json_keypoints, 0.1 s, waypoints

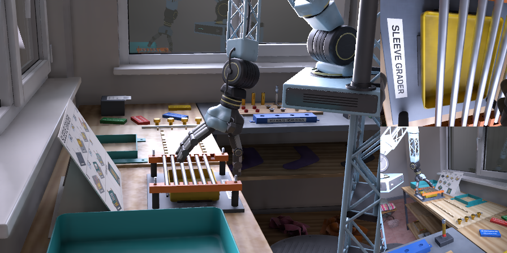R 326 470 102, 27 15 -95, 83 46 31, 152, tips 0 -90 177, 30 91 178, 0 90 179, -30 91 178. Base. Camera -197 1828 627, 38 -88 -28, -92 -40 0
{"arm": {"points": [294.0, 452.1, 216.5, 254.2, 430.4, 75.9, 397.9, 509.5, 128.5], "thumb": [0.0, -89.7, 177.0], "index": [30.3, 91.0, 177.5], "middle": [0.0, 89.7, 178.6], "ring": [-30.3, 91.3, 177.7]}, "base": [0.0, 0.0, 0.000]}

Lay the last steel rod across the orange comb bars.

{"arm": {"points": [298.2, 447.8, 237.3, 261.9, 428.7, 98.1, 398.8, 502.2, 148.0], "thumb": [0.0, -82.9, 175.2], "index": [30.3, 80.2, 177.8], "middle": [0.0, 80.6, 177.5], "ring": [-30.3, 80.3, 178.0]}, "base": [0.0, 0.0, 0.001]}
